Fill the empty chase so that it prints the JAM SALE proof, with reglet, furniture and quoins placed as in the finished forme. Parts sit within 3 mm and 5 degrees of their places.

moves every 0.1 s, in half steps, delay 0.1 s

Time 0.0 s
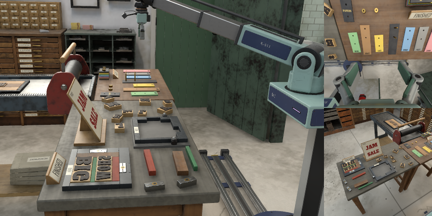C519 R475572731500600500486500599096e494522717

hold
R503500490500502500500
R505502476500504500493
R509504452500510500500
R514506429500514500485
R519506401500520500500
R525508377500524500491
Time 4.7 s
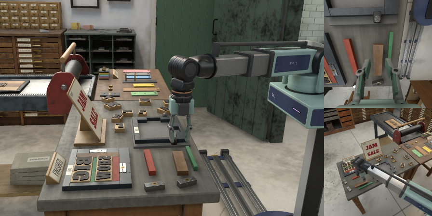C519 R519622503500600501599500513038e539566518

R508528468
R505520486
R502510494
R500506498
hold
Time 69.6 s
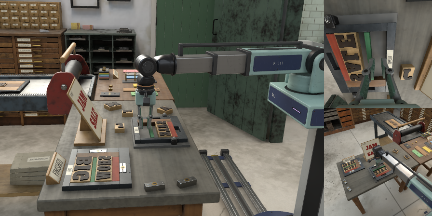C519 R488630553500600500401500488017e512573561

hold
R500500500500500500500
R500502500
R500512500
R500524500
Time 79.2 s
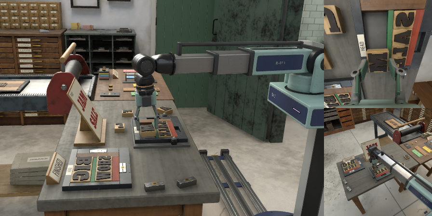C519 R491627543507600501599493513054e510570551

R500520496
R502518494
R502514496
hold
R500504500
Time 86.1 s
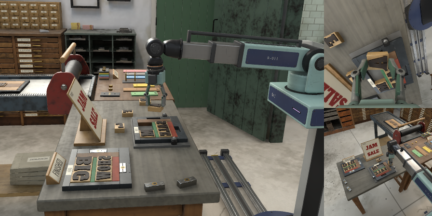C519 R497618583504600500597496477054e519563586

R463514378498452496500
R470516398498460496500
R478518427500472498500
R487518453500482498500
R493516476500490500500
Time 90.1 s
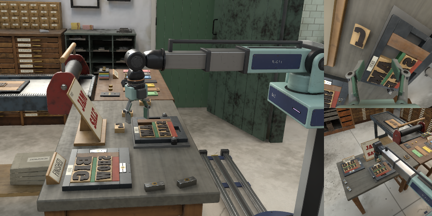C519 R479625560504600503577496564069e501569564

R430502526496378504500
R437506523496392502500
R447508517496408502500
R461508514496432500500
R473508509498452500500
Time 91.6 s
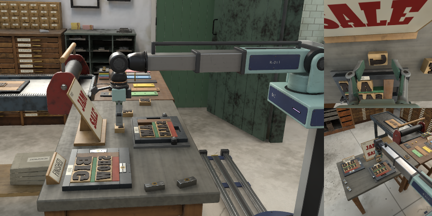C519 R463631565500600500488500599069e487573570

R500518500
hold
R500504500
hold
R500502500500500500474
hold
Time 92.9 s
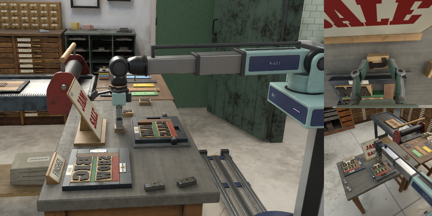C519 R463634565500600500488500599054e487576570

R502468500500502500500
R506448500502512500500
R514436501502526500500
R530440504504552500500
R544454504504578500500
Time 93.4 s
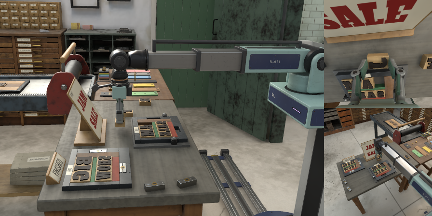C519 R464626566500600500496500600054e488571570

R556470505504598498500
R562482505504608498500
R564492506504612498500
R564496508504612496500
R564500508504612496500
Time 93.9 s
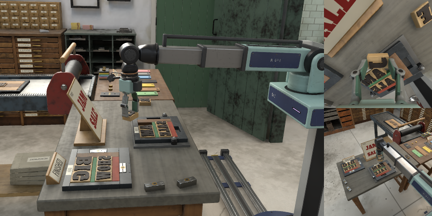C519 R475621567502600503558497582054e497565570

R560502505502610496500
R556504505502600496500
R546506505502586496500
R534508504500564496500
R524508501500544498500
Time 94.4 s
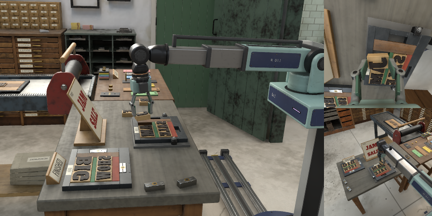C519 R485622568506600502596494527054e506566572

R514508501500526498500
R506508500
R502508500
hold
hold
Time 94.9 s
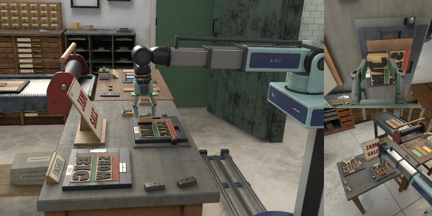C519 R488623568507600501599493512054e508567572

hold
hold
R500510500
R500520500
R500520498
R500514496
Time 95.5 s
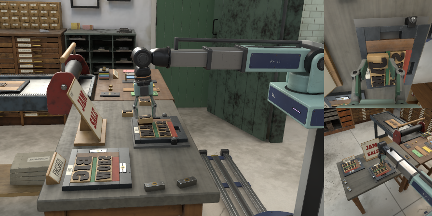C519 R488625568507600501599493512054e508568572

R500508496
R500508496
R498506498
R496506500
R498510500
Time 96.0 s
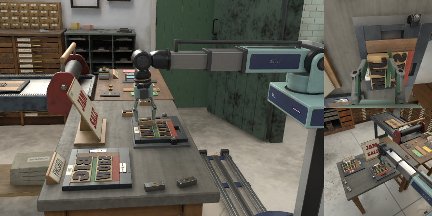C519 R488627567507600501599493512054e508571572

R498516500
R500520500
R502520500
hold
R502508500
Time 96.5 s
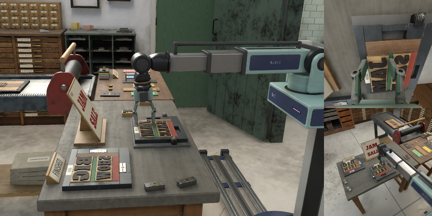C519 R488630567507600501599493512054e508573572

R500504500
hold
hold
R500500500500500500510
R500500500500500500506
hold
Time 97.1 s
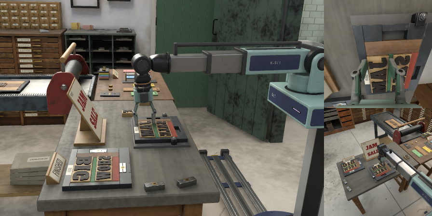C519 R488631567507600501599493512057e508574572

hold
hold
hold
R500486496
R505472488500498500500
R512462465500496502500
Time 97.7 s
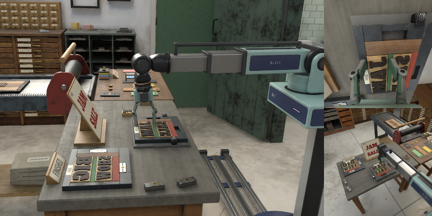C519 R488630567507600501599493512060e508574572

R524460435500492502503
R535468402500488502500
R543478376500486502505
R550488361500484502500
R552496353500484502500
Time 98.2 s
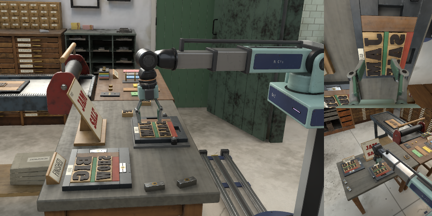C519 R493624551506600501598494519065e513568561

R552500351498484504500
R552500351498484504500
R552500351498484502500
R552500351498482502500
R552500351498482502500
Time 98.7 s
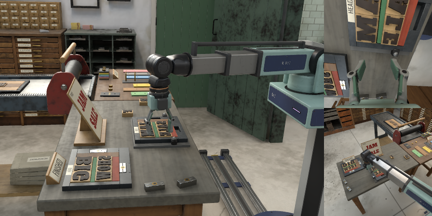C519 R503623522503600502596496529065e522567536

R552500351498482502500
R552500351498484502500
R552502351498484502500
R552504351498484502500
R552506355498484502500
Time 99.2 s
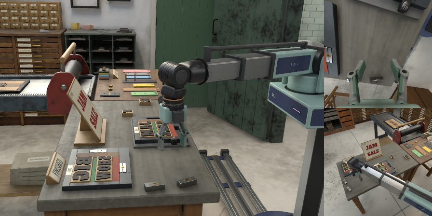C519 R513623493502600501591498540065e531567510

R547510368498486502500
R540512390498488502500
R528514419498490502500
R519514447
R510510470
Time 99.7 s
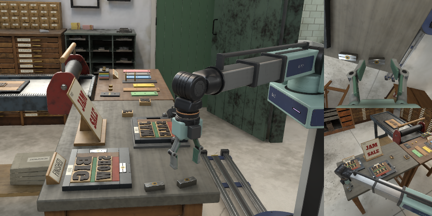C519 R521626471500600501588500548065e539569489

hold
hold
hold
hold
R500520496500506500500
R500540494500510500500
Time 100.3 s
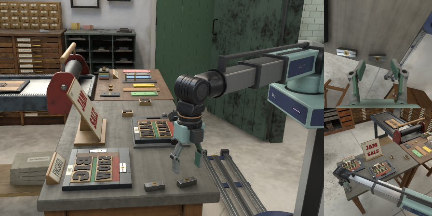C519 R522627468500600500587500549065e540570486

R500550492500510500500
R500544496
R500530498
R500516500
hold
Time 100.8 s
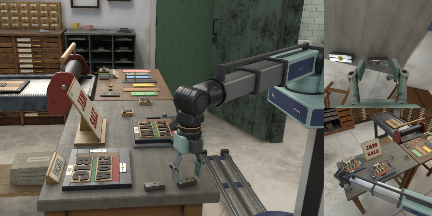C519 R522634467500600500589500545065e540576485

R500504500
R500502500500500500479
hold
hold
hold
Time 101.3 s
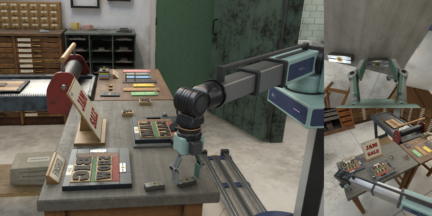C519 R522635467500600500590500545057e540577485

hold
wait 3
R500484500
R500468502
R497440510
R495424524500502500500
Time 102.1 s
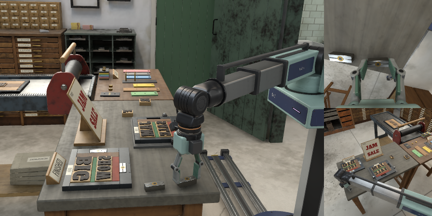C519 R522633467500600500589500545055e540576485

R487422559502506502500
R479436597504508502500
R471458629504510502500
R468478644506512502500
R468490650506512502500
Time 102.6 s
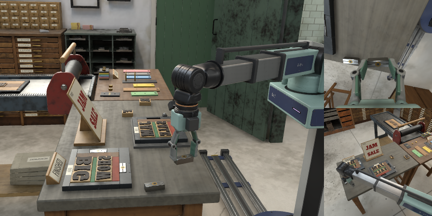C519 R519621479499600501591500541055e538565495

R468496652506514502500
R468498652506512502500
R466500652506512502500
R466500652506512502500
R466500652508512502500
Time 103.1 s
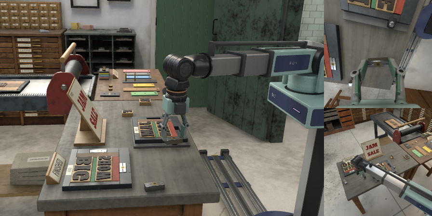C519 R513619509498600505594500534055e535564520

R468498652508514502500
R468498652508512502500
R468498652506512502500
R468500652506512500500
R468500650506514500500
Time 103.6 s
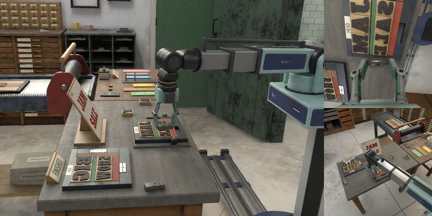C519 R506619539497600509597500526055e530564544

R468502650506514500500
R468504650508512502500
R468508648508512502500
R471512633506510502500
R476516611504510500500
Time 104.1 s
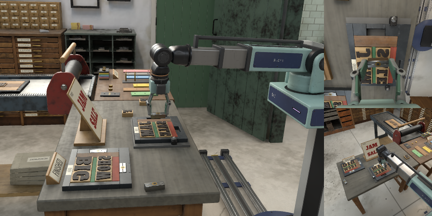C519 R500620568498599513599500517055e525565567

R483518581504506500500
R489518553
R494516528502502500500
R497512512
R498508504
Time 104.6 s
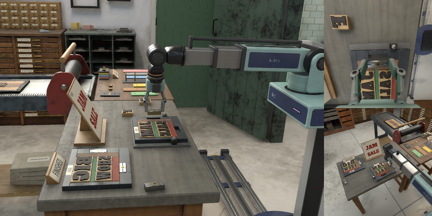C519 R496624584498599515599500513055e522568580

hold
hold
hold
R500514500
R500526498
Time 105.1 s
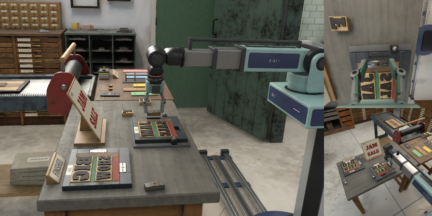C519 R496625585498599515599500512055e522569580

R500526496
R500518494498500500500
R500512500484500499500
R500514504470500496500
R500518508470500496500
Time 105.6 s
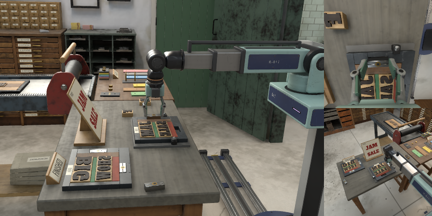C519 R496629584498599512599500512055e522572580

R500520506
R500516502490500499500
hold
hold
hold
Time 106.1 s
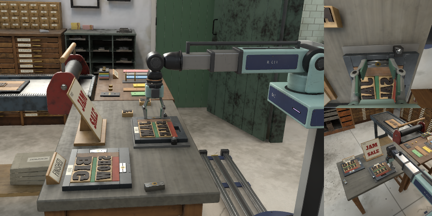C519 R496632585500600500599500513055e521575588

hold
R500502500500500500510
R500502500500500500505
hold
hold
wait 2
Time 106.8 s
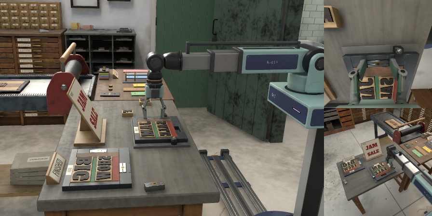C519 R496632585500600500599500512060e521575588

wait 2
R500484498
R500470492
R502456468500498500500
R503454440500498500503
R503464402500496500500
R503474374500496500500
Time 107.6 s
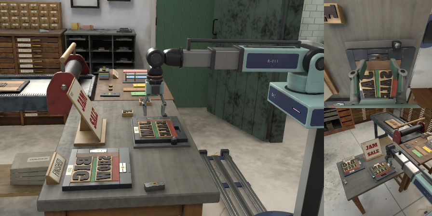C519 R496627581500600500599500513061e521570585

R504486356500494500500
R504494348500494500500
R505498346500494500500
R505500346500494500500
R505500346498494500503
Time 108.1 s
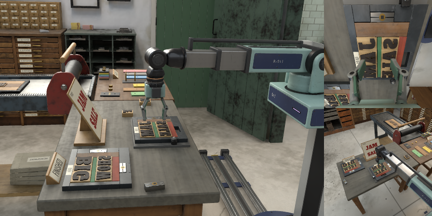C519 R497623555500600501599500516063e521567562

R505500346498494500500
R505500344498494500500
R505500344500494500500
R505500344500494500500
R505500346500494500500
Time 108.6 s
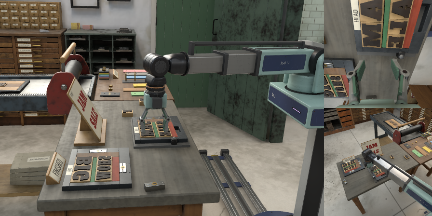C519 R498623525500600501598500520066e520567535

R507500346498494500500
R507500346498494500500
R507500346498494500500
R505502346498494500500
R505504346500494500500
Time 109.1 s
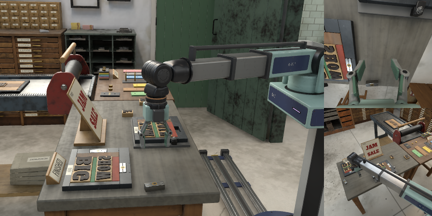C519 R499623494500600501597500524066e519567508

R504506348500494500500
R504510364
R504512386498496500500
R503514418
R503512444
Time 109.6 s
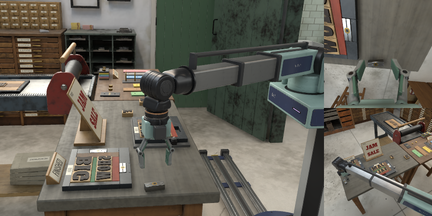C519 R499625466500600501596500528066e518568483

R502510468
R501506484500498500500
hold
hold
hold
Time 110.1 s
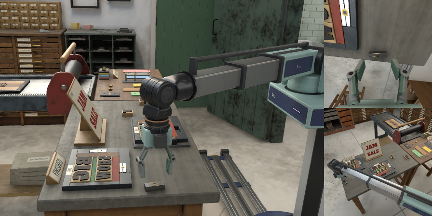C519 R500627459500600500596500529066e518570476

R500520502500502500500
R498538502
R498548500
R498544500
R500530500
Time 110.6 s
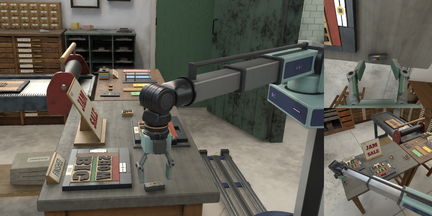C519 R499632459500600500596500528066e518574476

R500518500
hold
hold
hold
R500500500500500500477
hold
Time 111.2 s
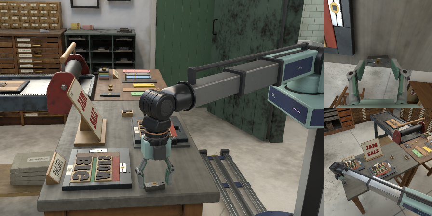C519 R499635459500600500596500528066e518577476

hold
hold
hold
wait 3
R500486500
R500470502
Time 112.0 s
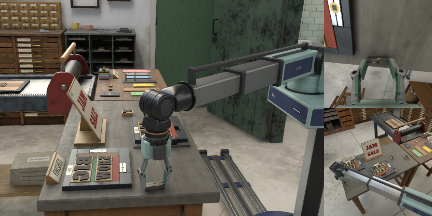C519 R499635459500600500596500528055e518577476

R502444506498498500500
R505426518498492500500
R511424553498478498500
R519434587496464498500
R524454617496452498500
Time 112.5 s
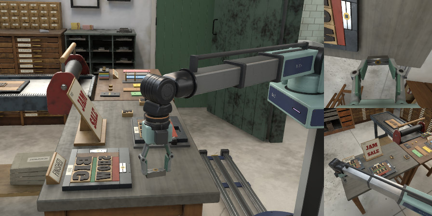C519 R500624463500600499594500534055e519569479

R529474632494446498500
R528488640496442496500
R528494640496442496500
R528498642496442496500
R530498642496442496500
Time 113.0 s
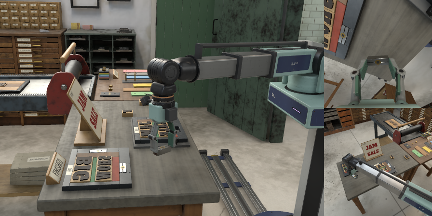C519 R505619489503600496576500565055e523564503

R530500642496440494500
R530500642496440494500
R530500642496440494500
R530500642498440494500
R530500642498440494500
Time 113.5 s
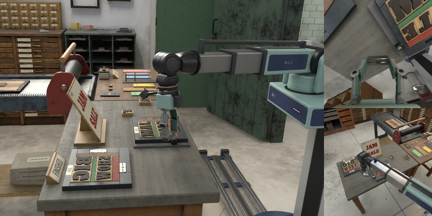C519 R511619517508600495544500590055e528564529

R530502642500442494500
R528504642500442494500
R528508640500442494500
R525512624500448494500
R522516603500456494500
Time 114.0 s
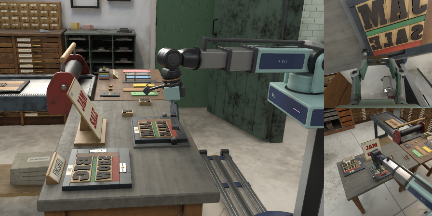C519 R517620544513599499506500600055e532565552

R516518575500468496500
R509518549500480498500
R505516526
R501512510
R502508504502498500500
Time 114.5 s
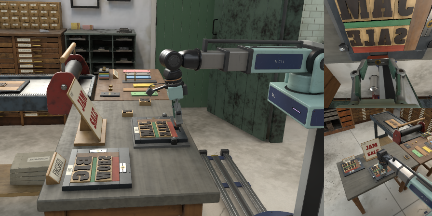C519 R519624557515599501488500599055e534568564

hold
hold
hold
R500514500
R500526500
R498526500
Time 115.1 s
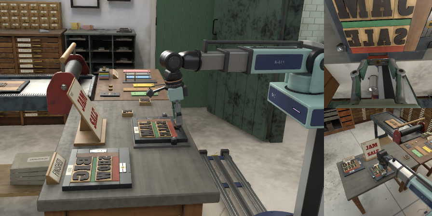C519 R520625557515599502488500599055e535569564

R496518500498500502500
R500514500497500518500
R506516500496500532500
R508518500496500532500
R506518500
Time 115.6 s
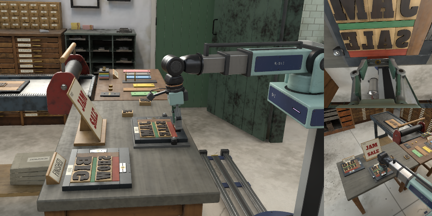C519 R519629557509600501488500599055e538573564

R502514500
hold
hold
R500500500
hold
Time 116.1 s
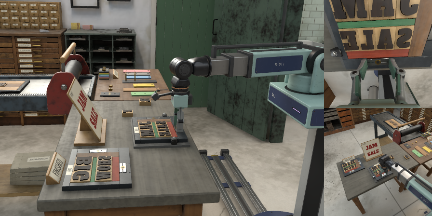C519 R520632557500600500488500599055e544575565

hold
R500500500500500500510
R500500500500500500505
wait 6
R500488500
R500472500500500500503
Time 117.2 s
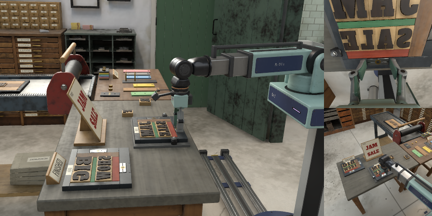C519 R520632557500600500488500599060e544575565

R498448500
R496428502500500500528
R486406507
R473396513500500500519
R459414522
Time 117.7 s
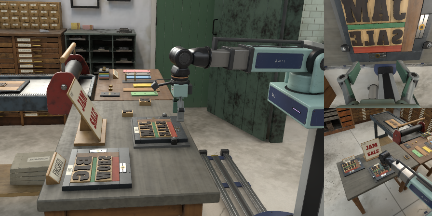C519 R519620558500600500488500599091e543566566

R449444525
R451474525
R459490520
R475498513
hold
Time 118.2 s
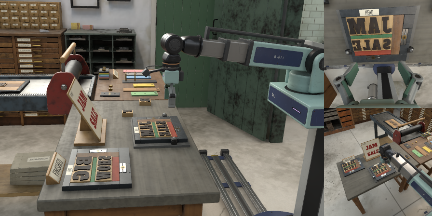C519 R511610562500600500488500599096e535557569

hold
hold
hold
hold
hold
